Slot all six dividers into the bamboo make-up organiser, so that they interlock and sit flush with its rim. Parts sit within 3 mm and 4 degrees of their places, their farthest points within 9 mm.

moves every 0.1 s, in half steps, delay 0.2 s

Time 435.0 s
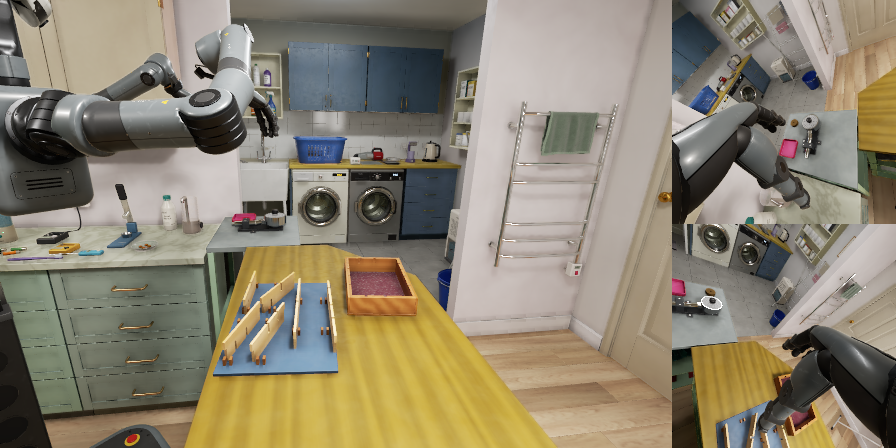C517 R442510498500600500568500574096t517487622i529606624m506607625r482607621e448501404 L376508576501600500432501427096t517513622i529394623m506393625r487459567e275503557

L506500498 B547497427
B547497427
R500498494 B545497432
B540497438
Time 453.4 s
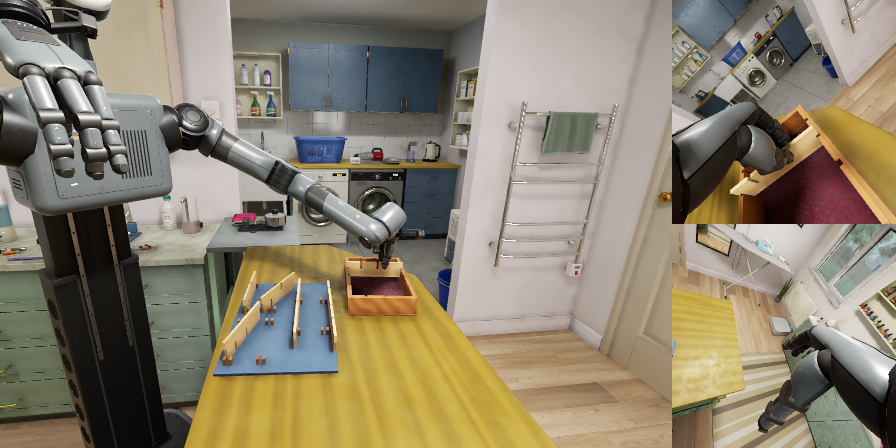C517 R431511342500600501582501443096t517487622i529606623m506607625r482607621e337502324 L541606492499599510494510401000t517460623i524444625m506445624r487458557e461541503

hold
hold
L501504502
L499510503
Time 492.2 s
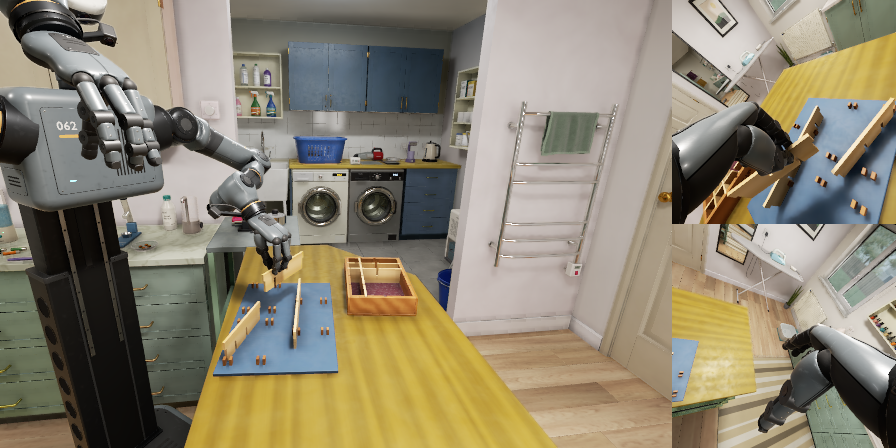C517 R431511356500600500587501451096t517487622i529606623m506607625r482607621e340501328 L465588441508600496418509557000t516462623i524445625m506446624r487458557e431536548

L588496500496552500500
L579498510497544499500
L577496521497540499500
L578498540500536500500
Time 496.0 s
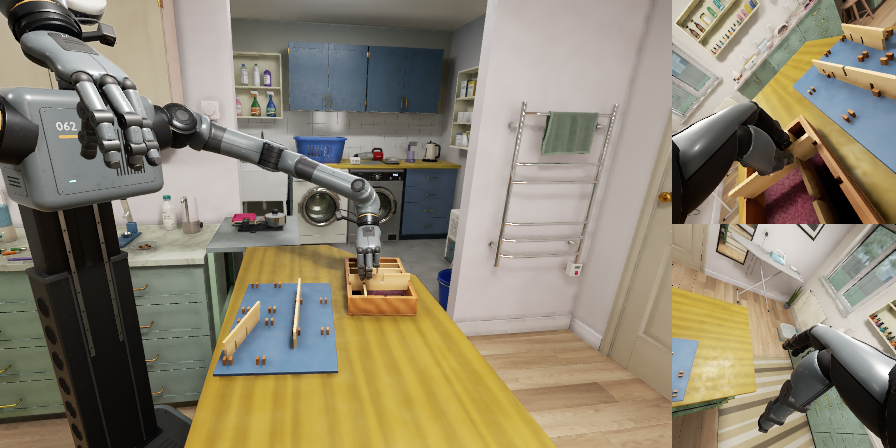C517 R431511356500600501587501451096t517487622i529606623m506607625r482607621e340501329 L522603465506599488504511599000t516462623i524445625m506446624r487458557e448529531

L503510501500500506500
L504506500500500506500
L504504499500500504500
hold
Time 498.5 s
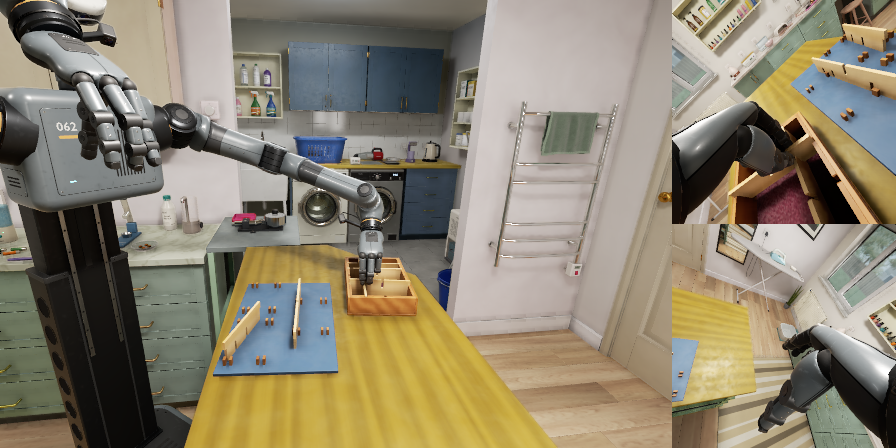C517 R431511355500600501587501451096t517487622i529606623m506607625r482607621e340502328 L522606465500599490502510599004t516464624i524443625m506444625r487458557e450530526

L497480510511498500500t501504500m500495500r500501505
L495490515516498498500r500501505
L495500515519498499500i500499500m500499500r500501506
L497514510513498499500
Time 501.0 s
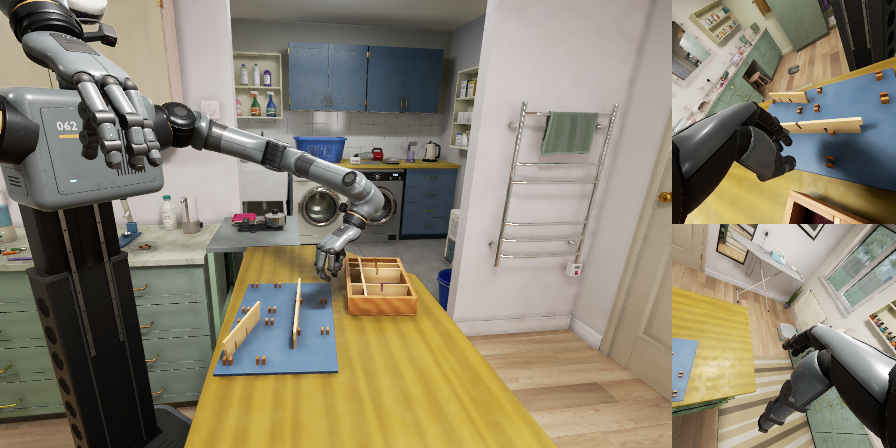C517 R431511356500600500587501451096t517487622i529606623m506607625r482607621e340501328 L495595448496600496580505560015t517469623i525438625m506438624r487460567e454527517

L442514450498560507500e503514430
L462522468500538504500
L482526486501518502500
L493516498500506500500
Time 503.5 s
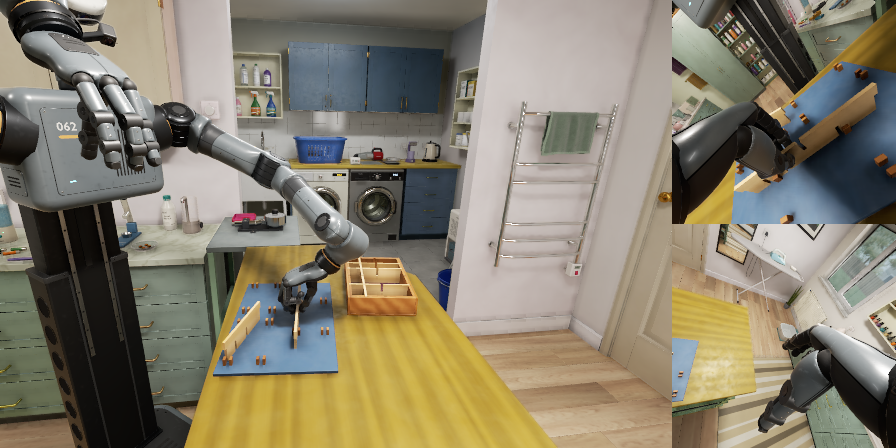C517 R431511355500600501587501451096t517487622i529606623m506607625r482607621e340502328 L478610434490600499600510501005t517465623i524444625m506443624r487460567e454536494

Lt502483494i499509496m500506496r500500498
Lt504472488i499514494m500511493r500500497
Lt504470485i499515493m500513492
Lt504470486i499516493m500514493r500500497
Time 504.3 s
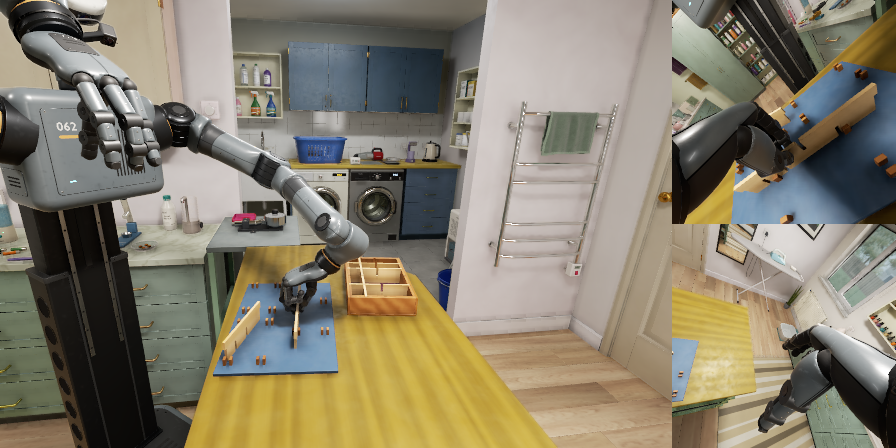C517 R431511355500600501587501451096t517487622i529606623m506607625r482607621e340502328 L478610434490600499600510501000t516462623i524446624m506446624r487460562e454536494

L500476500t505471486r500499497
L500456500
L500436500
L503426503500496500500r500499499e513466527
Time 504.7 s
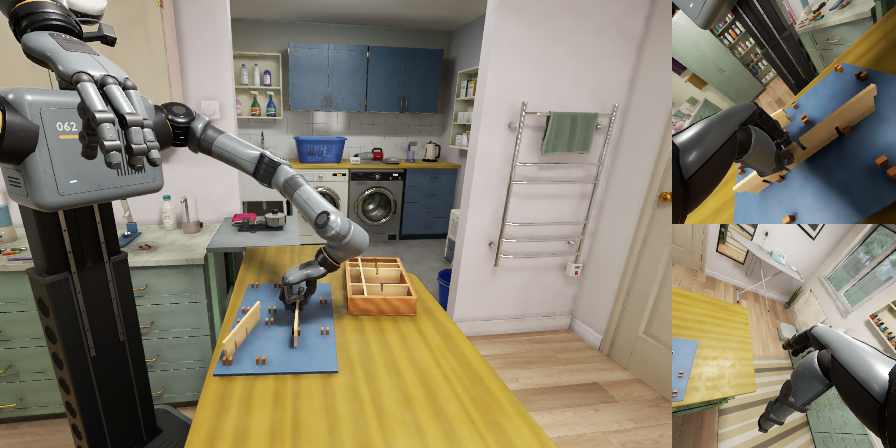C517 R431511355500600501587501451096t517487622i529606623m506607625r482607621e340502328 L478608434490600499600510501000t516462623i524446624m506446624r487459559e454535495

L507426508501490502500
L517440515501474502500
L530462527500454500500
L542482542500436500500
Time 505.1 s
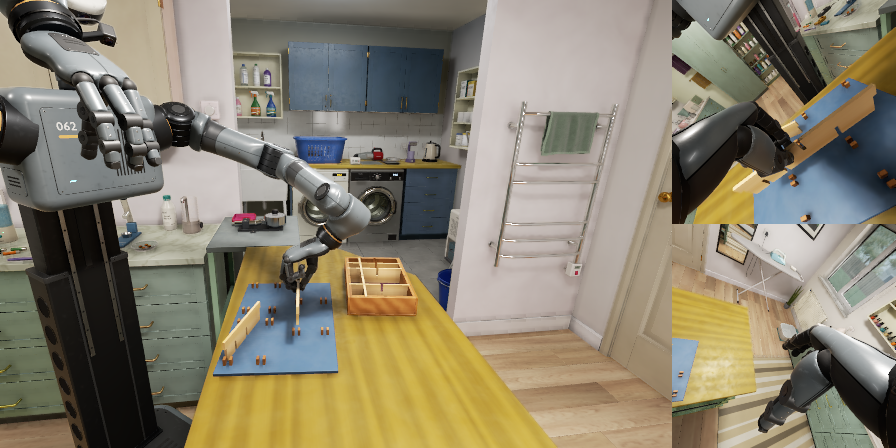C517 R431511355500600501587501451096t517487622i529606623m506607625r482607621e340501328 L478593435491600499599510504000t517462623i524446624m506446624r487458557e457529501

L549494549500422500500
L553498554500416500500e479486588
L553500554500414500500e474478587
L553500552500414500500e467476586
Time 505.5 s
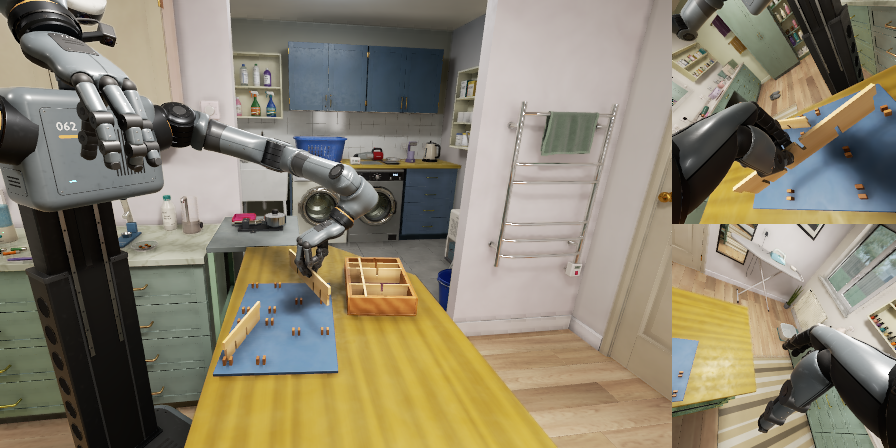C517 R431511355500600501587501451096t517487622i529606623m506607625r482607621e340501329 L487588442492600495588509547000t517462623i524446624m506446624r487458557e455526516

L552500551500414500500e466474578
L553500552499416498500e464470572
L555498552499414498500e465466563
L555500552499414498500e467460554
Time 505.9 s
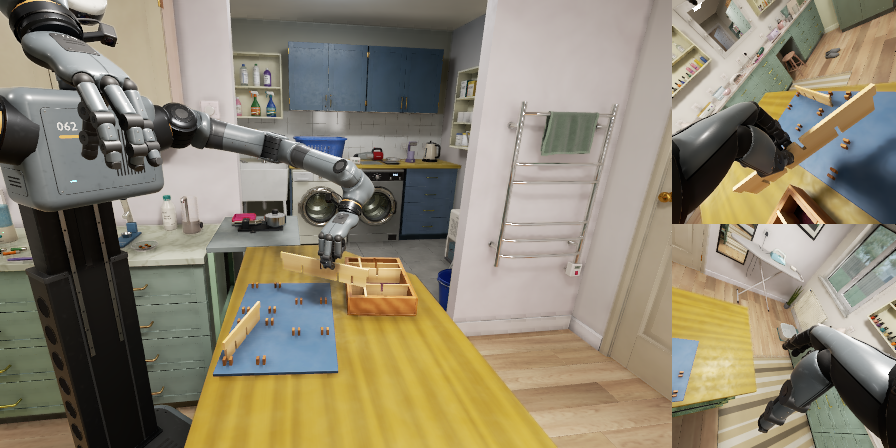C517 R431511356500600501587501451096t517487622i529606623m506607625r482607621e340501328 L499588453496600492541509591000t517462623i524446624m506446624r487458557e449521534

L552500551499414498500e472452543
L549502548501418497500
L544500541501428497500
L540500536499436498500
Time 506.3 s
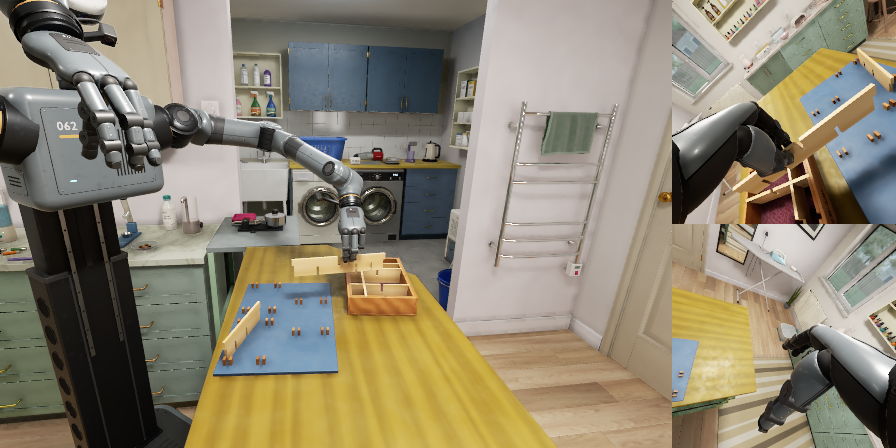C517 R431511356500600501587501451096t517487622i529606623m506607625r482607621e340501328 L511588464502600491479510597000t517462623i524446624m506446624r487458557e442513545

L537500535499438498500e482516515
L540502536499438498500e479544517
L541502540499432498500e486554508
L547500544501424497500
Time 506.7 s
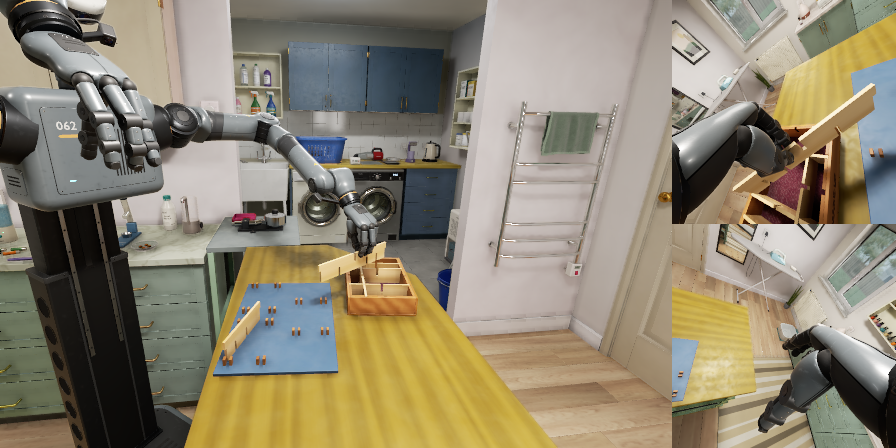C517 R431511355500600501587501451096t517487622i529606623m506607625r482607621e340501329 L520588473506600493434510575000t517462623i524446624m506446624r487458557e438509549

L551504547501420497500
L545516538501430497500
L533528530502448499500
L520536518502470499500
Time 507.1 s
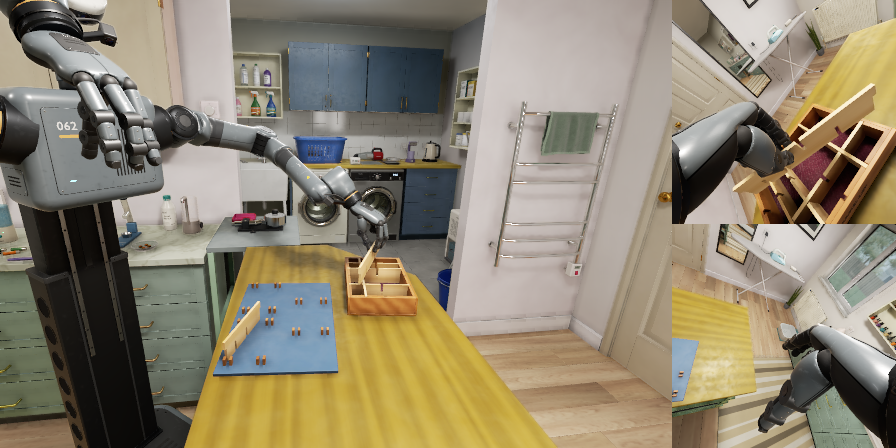C517 R431511356500600501587501451096t517487622i529606623m506607625r482607621e340501328 L530588482509600496405510530000t517462623i524446624m506446624r487458557e436520550

L507534508502486499500
L499520503
L498506501
hold
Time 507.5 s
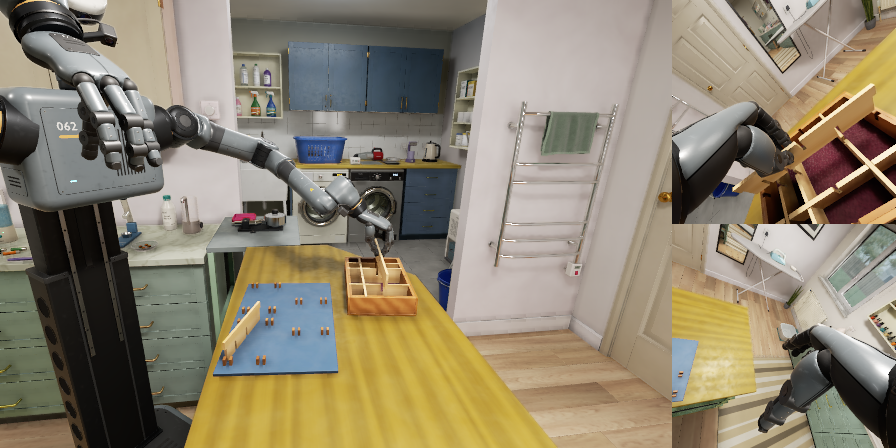C517 R432511355500600501587501451096t517487622i529606623m506607625r482607621e340501328 L535595486510600499401510505000t517462623i524446624m506446624r487458557e437529545

hold
hold
L499506498496502501500
L499512498494502502500
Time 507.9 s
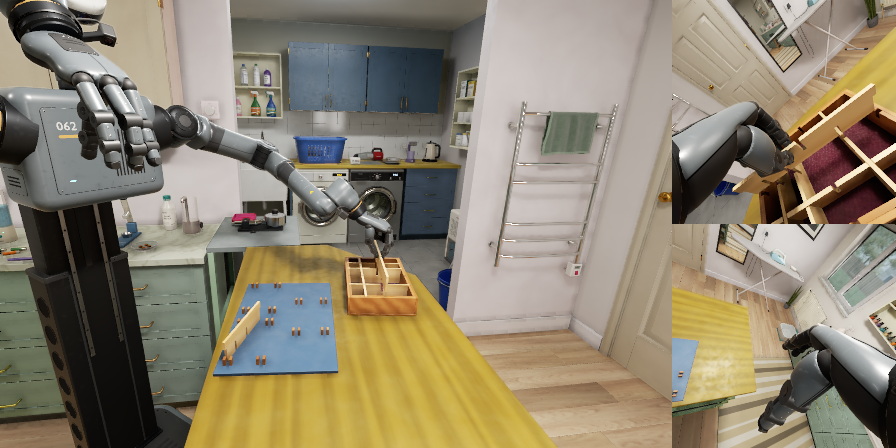C517 R431511355500600501587501451096t517487622i529606623m506607625r482607621e340501328 L535595486510599500401510504000t517462623i524446624m506446624r487458557e437529545

L500514500
L500512500
L500510500
L498510501498500501500
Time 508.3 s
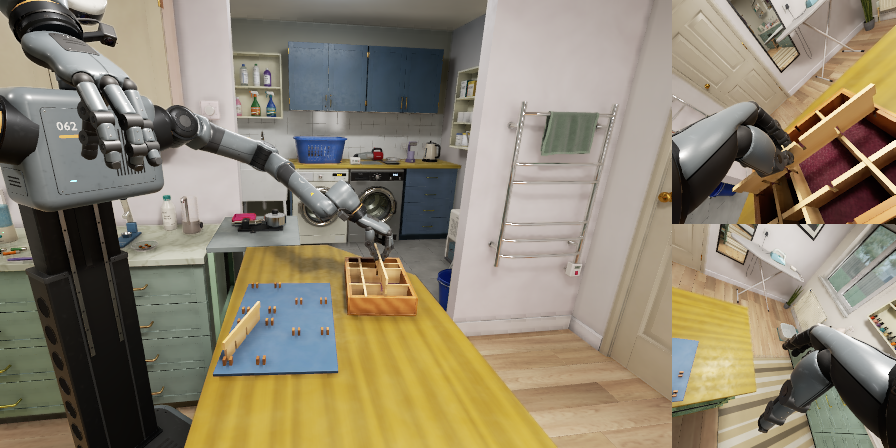C517 R431511356500600501587501451096t517487622i529606623m506607625r482607621e340501328 L535598486509600497401509505000t517462623i524446624m506446624r487458557e437530545

L498514501496500500500
L498516501493500498500
L500518500
L500516500
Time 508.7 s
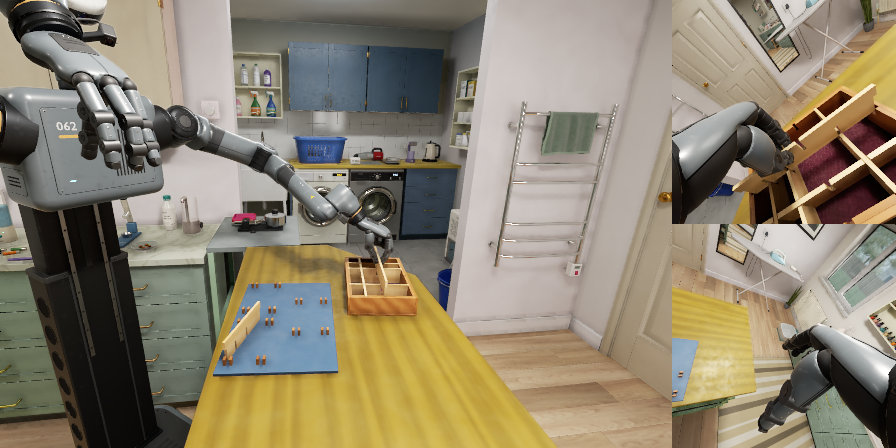C517 R431511355500600501587501451096t517487622i529606623m506607625r482607621e340501328 L535600486509599495401509505000t517462623i524446624m506446624r487458557e437532544

L500514500
L499510503
L499512503
L500512500503500501500
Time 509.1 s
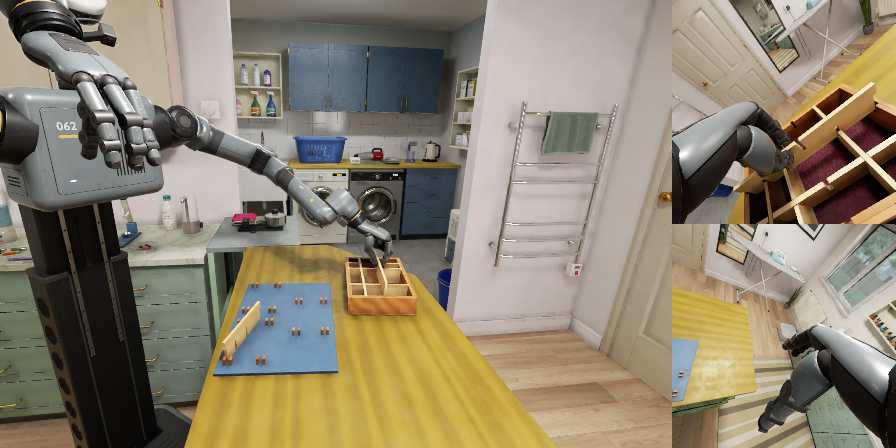C517 R431511356500600501587501451096t517487622i529606623m506607625r482607621e340501328 L535603486510599494401510505000t517462623i524446624m506446624r487458557e436533544

L499512498504500500500
L500508496506500500500
hold
hold
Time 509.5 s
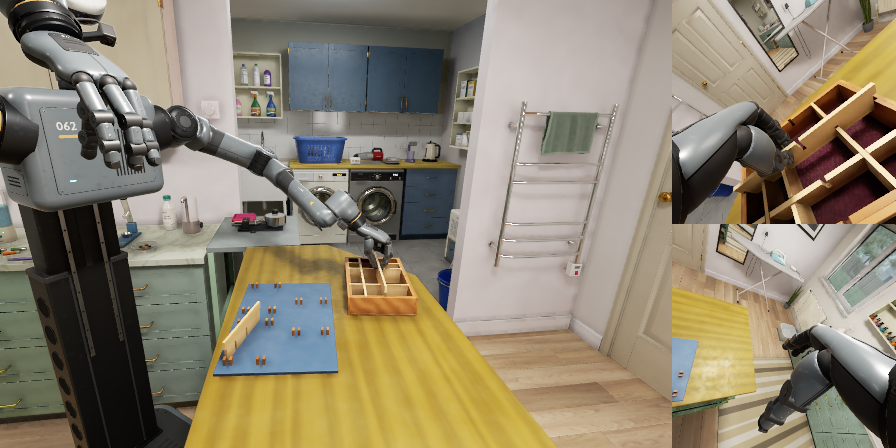C517 R431511356500600501587501451096t517487622i529606623m506607625r482607621e340501328 L535605486509599496401510505000t517462623i524446624m506446624r487458557e436534543

hold
hold
hold
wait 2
L500502500499498503500
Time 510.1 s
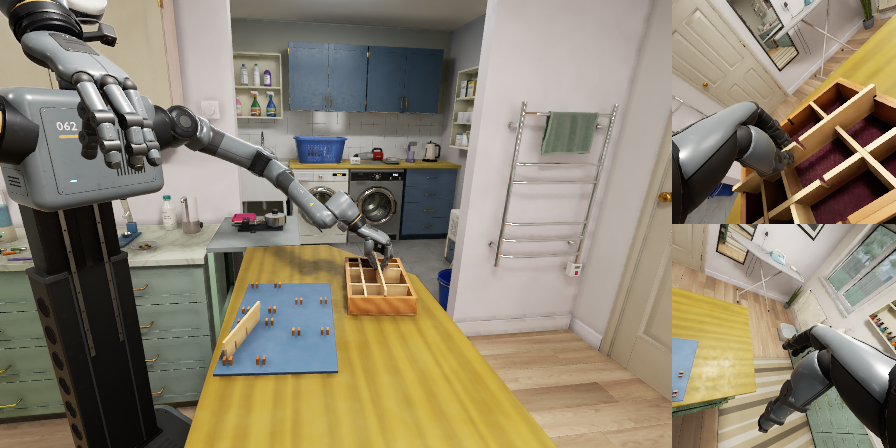C517 R431511356500600501587501451096t517487622i529606623m506607625r482607621e340501329 L535605486509600497401510505000t517462623i524446624m506446624r487458557e436535543

L500506500
L500510500500500500500
L500512500
L500512500
L500508500
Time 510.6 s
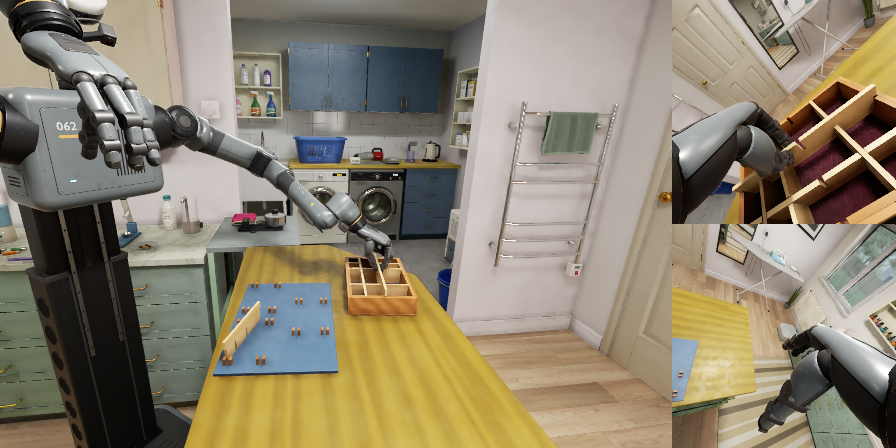C517 R431511356500600501587501451096t517487622i529606623m506607625r482607621e340501328 L535606486509600497400509505000t517462623i524446624m506446624r487458557e437535542

hold
Lt505471486i499517492r500499499
hold
hold
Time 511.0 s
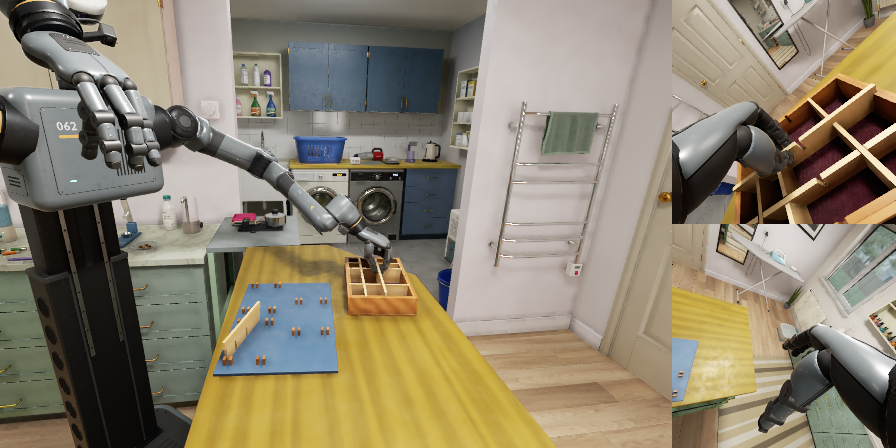C517 R431511356500600501587501451096t517487622i529606623m506607625r482607621e340501328 L535608486509600497401509505000t517462623i524446624m506446624r486457556e436536542

L500506500501500502500
L500510500500500504500
L500512500
L500512500
L500514500
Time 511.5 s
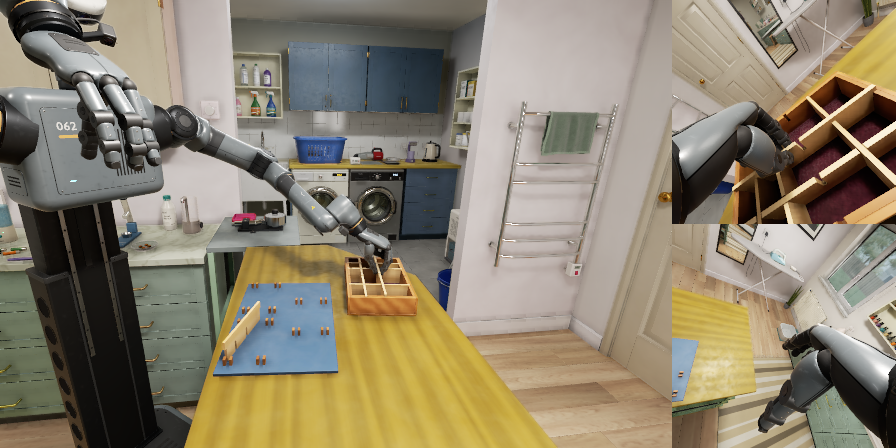C517 R431511356500600501587501451096t517487622i529606623m506607625r482607621e340501328 L535609486507600497400507505000t517462623i524446624m506446624r486457556e437537541

L500512500
hold
hold
L500506500
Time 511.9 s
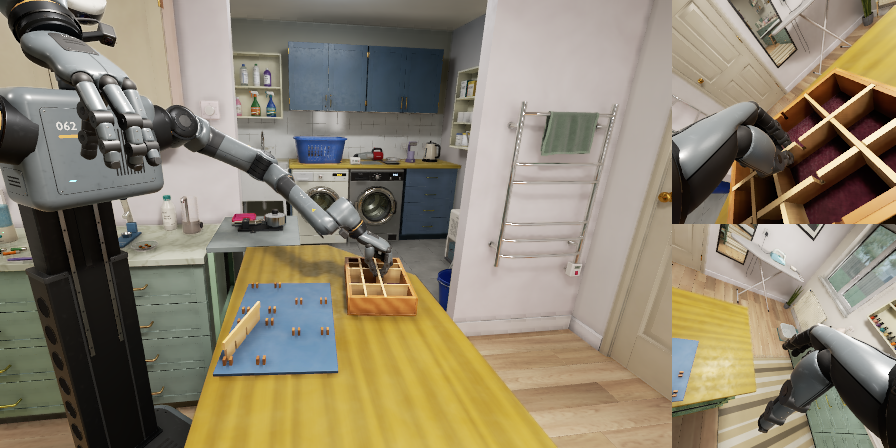C517 R431511356500600501587501451096t517487622i529606623m506607625r482607621e340501328 L535611486507600497400507505000t517462623i524446624m506447624r486457556e437538540

Le504496500
hold
hold
hold
L500504500t503485495i499509497m500507497
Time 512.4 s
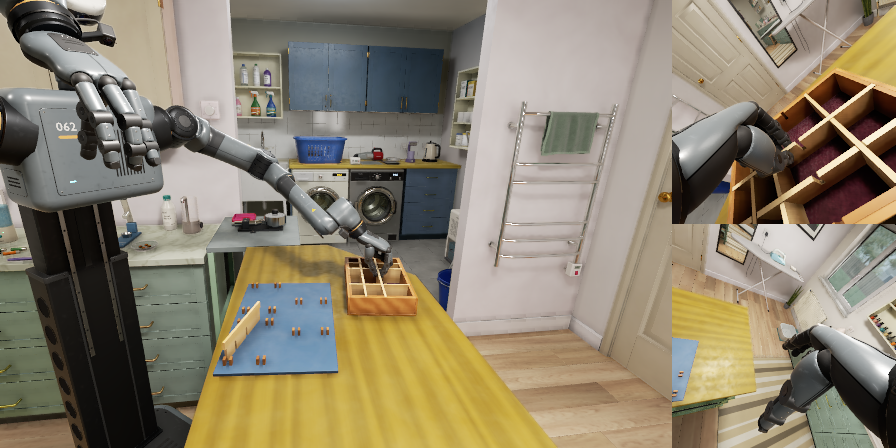C517 R431511355500600501587501451096t517487622i529606623m506607625r482607621e340502329 L535611486507600497400507505000t517462623i524446624m506447624r486457556e437537540

L500500500t501500500i500501500m500501500
Lt500501500i500499500m500499500
Lt500501500i500499500m500499500
Lt500501499i500498499m500498499
L499498498t500502500i500497500m500497500
L499486498t500505500i501493500m500493500r500502504
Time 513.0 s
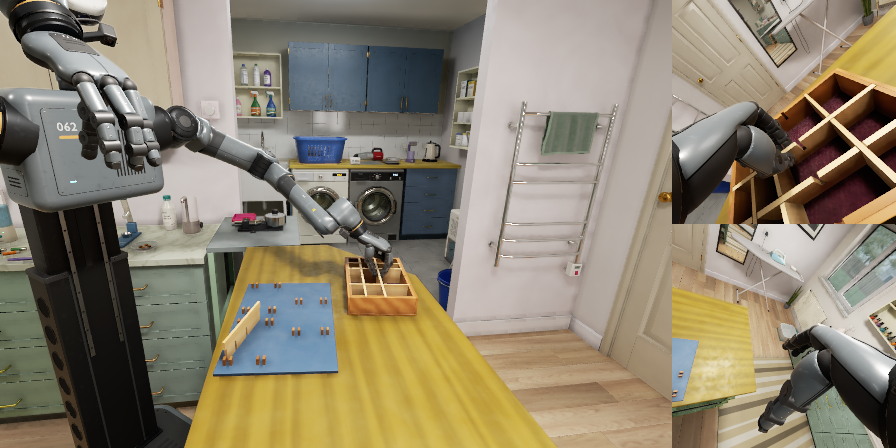C517 R431511355500600501587501451096t517487622i529606623m506607625r482607621e340502329 L535611486507600497400507505004t517465623i524444625m506445624r486457556e437537541

L499470498t500504500r500503506
L497448499t500502500i500497500r500502508
L491432493
L471438475500502500500r500500504
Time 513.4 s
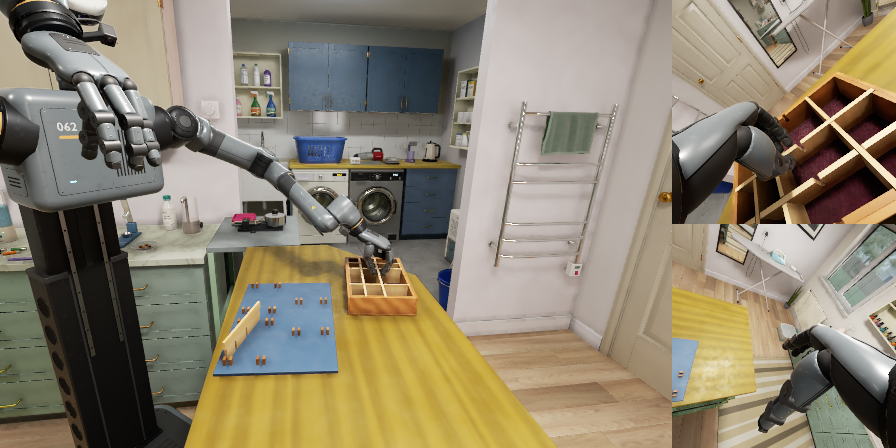C517 R431511355500600501587501451096t517487622i529606623m506607625r482607621e340502329 L535608485507600497400507505014t517469623i525438625m506439624r487459559e437536541

L446458455502504499500
L424478437502506499500r500500502e491490514
L411492427500508500500
L407500422500508500500
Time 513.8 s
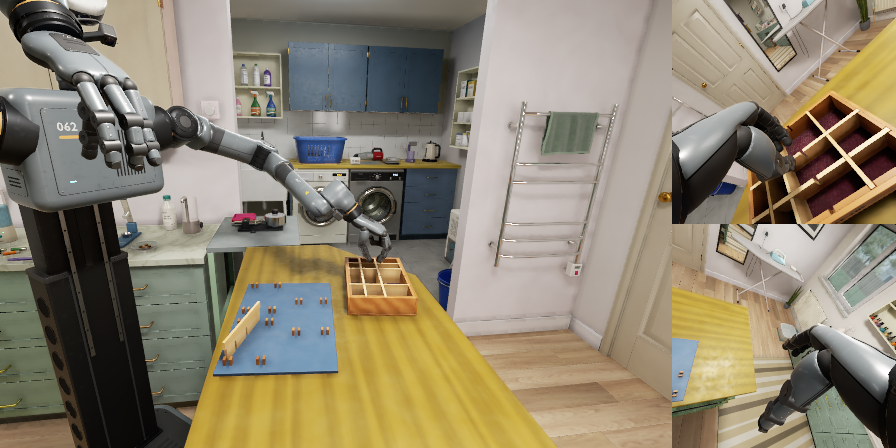C517 R431511356500600501587501451096t517487622i529606623m506607625r482607621e340502329 L526595479508600497401508507015t517469623i525438625m506437624r487460566e436529547

L407502421500506500500
L407502422500506500500
L405502421502506499500e501530480
L405500421502508499500
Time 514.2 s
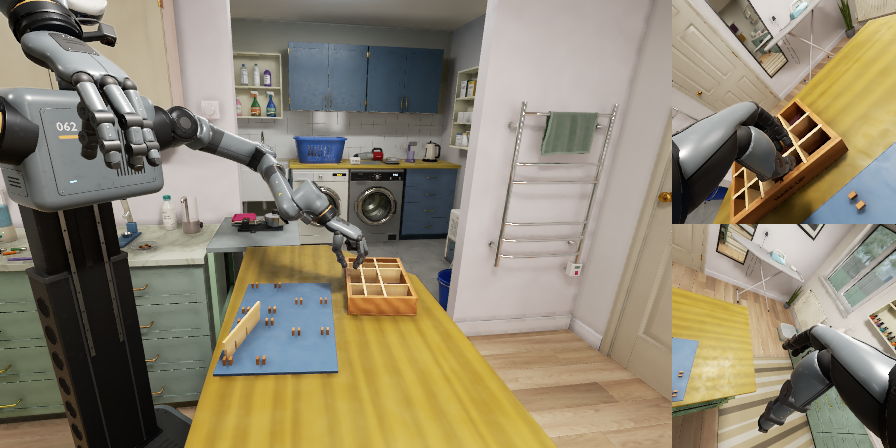C517 R431511356500600501587501451096t517487622i529606623m506607625r482607621e340502329 L509595464508600497401508511015t517469623i525438625m506437624r487460567e434533546

L407500422500508500500
L407502422501506502500
L407500421501506502500e506546450
L407500421500508500500e506544444
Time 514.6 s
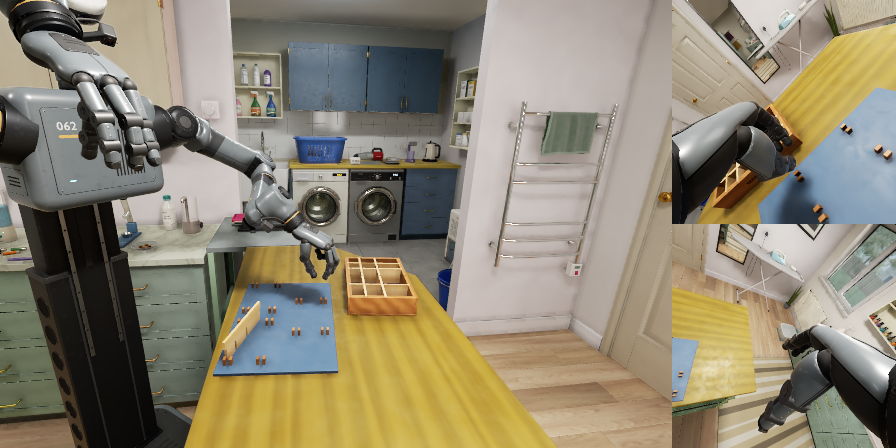C517 R431511355500600501587501451096t517487622i529606623m506607625r482607621e340501328 L488595448509600497402509516015t517469623i525438625m506437624r487460567e434541541

L407502422500508500500e502546439
L405502423502506499500e498548430
L405500423502506499500e498546423
L417508430500506500500e494538429
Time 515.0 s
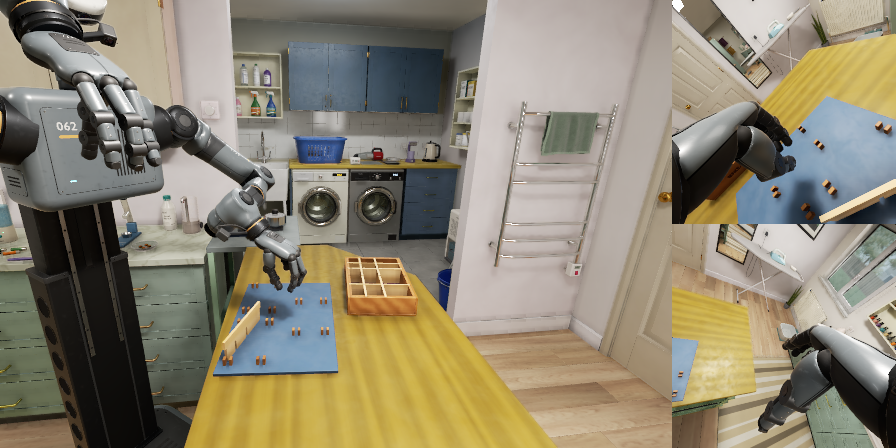C517 R431511355500600500587501451096t517487622i529606623m506607625r482607621e340501328 L465595429509600497403509522015t517469623i525438625m506437624r487460567e435554525

L430516442500506500500e489532440
L455522462e489520461
L478524483e492512484
L494516496
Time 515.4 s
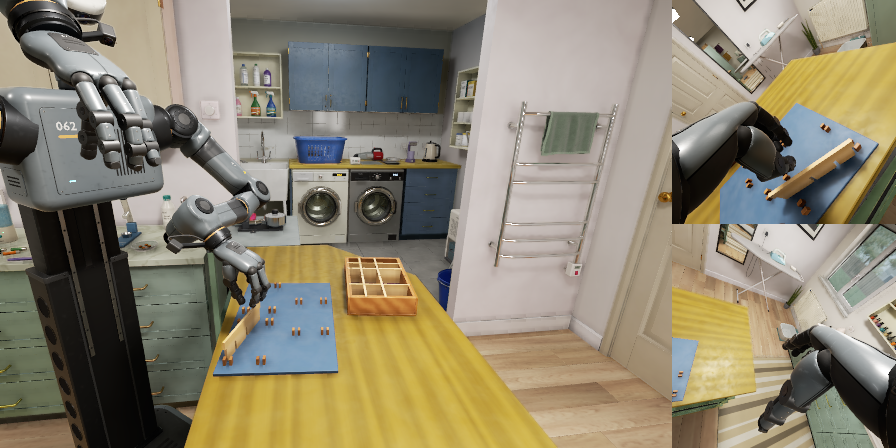C517 R431511355500600501587501451096t517487622i529606623m506607625r482607621e340501328 L450596416510599498404510526015t517469623i525438625m506437624r487460567e433560514

hold
hold
hold
L500510500
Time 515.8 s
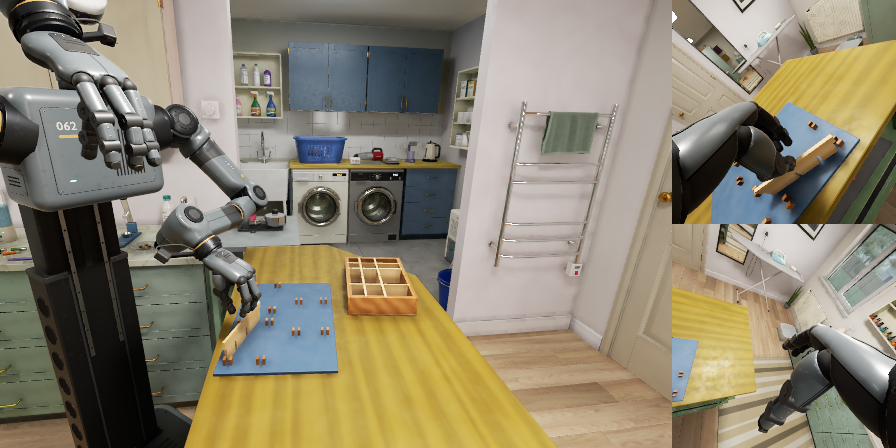C517 R431511356500600501587501451096t517487622i529606623m506607625r482607621e340501328 L447600414510599498404510526015t517469623i525438625m506437624r487460567e432561511

L500522500498502501500
L498534501
L500540500
L500536500
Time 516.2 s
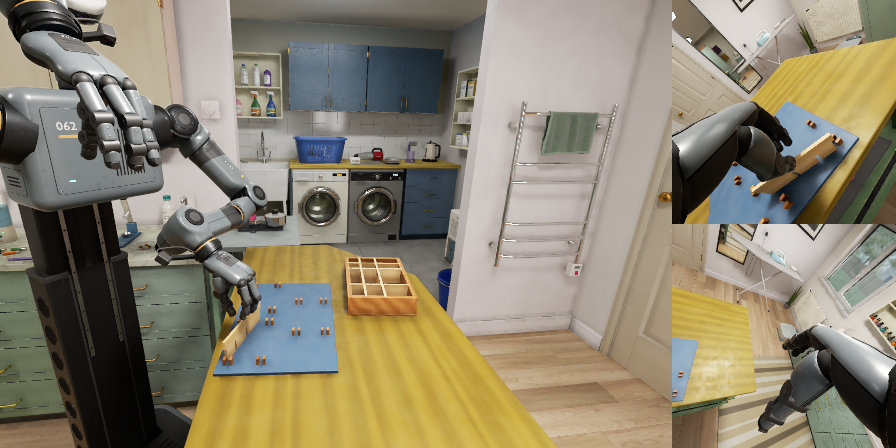C517 R431511355500600501587501451096t517487622i529606623m506607625r482607621e340501328 L447602414509600497404510527015t517469623i525438625m506437624r487460567e432561512

L500528500
L500514500
hold
hold
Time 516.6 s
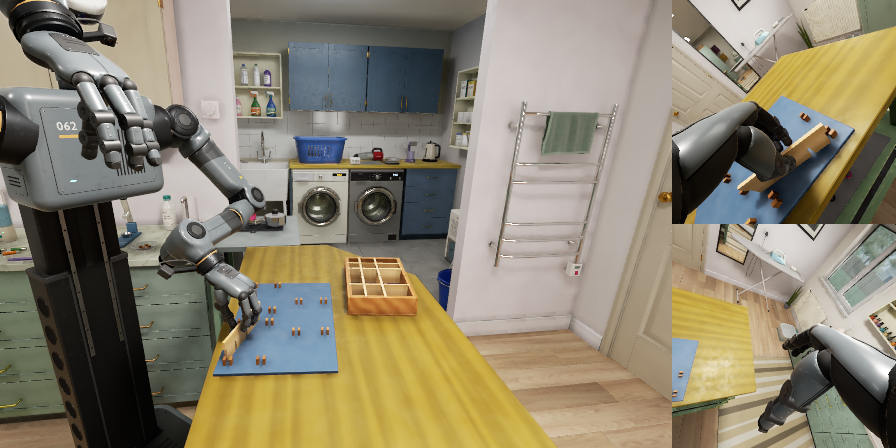C517 R431511355500600501587501451096t517487622i529606623m506607625r482607621e340501328 L447610414509600497404510527015t517469623i525438625m506437624r487460567e430563513

Lt500498500i500503500m500502500
Lt500496500i500505500m500504500
Li500505500m500504500
Lt500497500i500505500m500505500
Lt500497500i500505500m500505500
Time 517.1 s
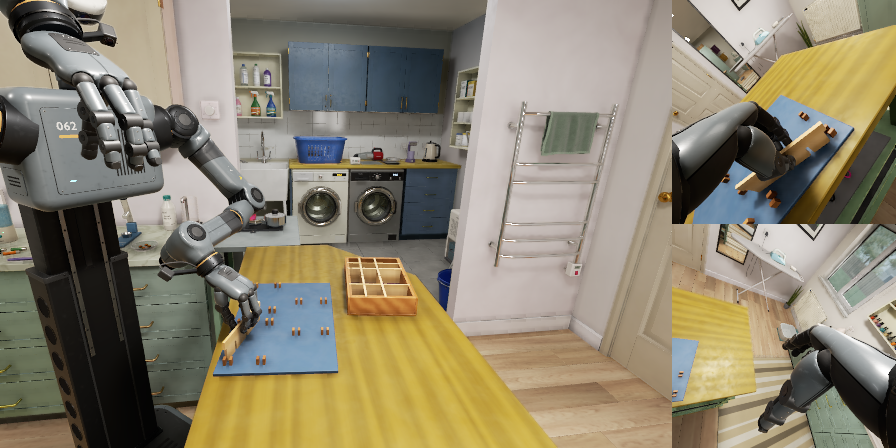C517 R431511356500600501587501451096t517487622i529606623m506607625r482607621e340501328 L447610414509600497404510527011t517467623i525440625m506439624r487460567e430563513

Lt500497500i499506500m500505500
Lt500501500i500501499m500505500
Lt501494498i500504498m500502499
Lt502481493i499509496m500506496r500500497
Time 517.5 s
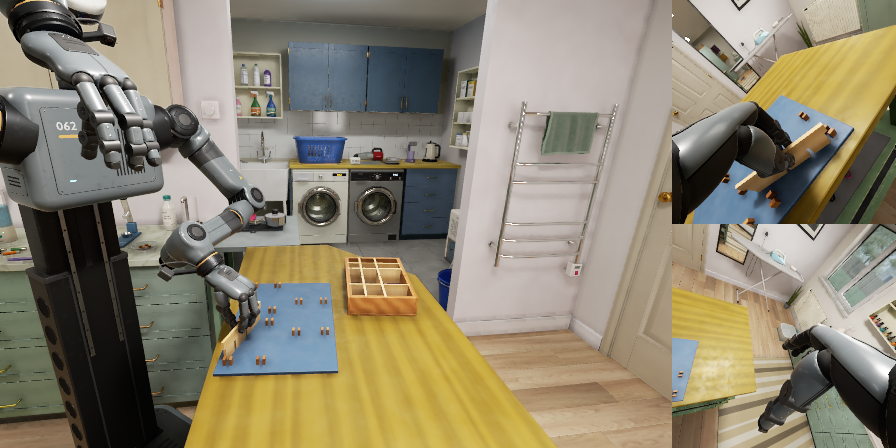C517 R431511355500600501587501451096t517487622i529606623m506607625r482607621e340501328 L447610414509600497404510527003t517465624i524445626m506445625r487460567e430563513

Lt504470487i499514494m500511493
Lt504470486i499516493m500513492r500500497
L498500501r500500497
Lr500500497
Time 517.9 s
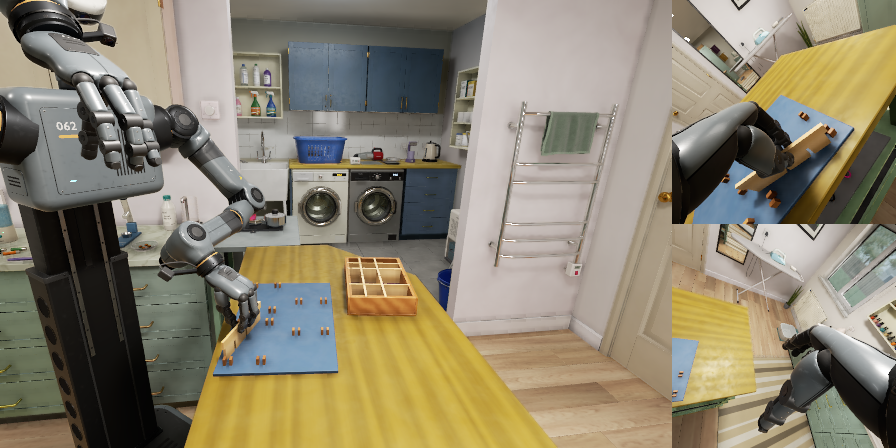C517 R431511355500600501587501451096t517487622i529606623m506607625r482607621e340501328 L447610414509600497404510527000t516463623i524446625m506446624r487460565e430563513

Li499517493r500500497
L500498500r500500497
L500486500
L500472500r500499497e512492497
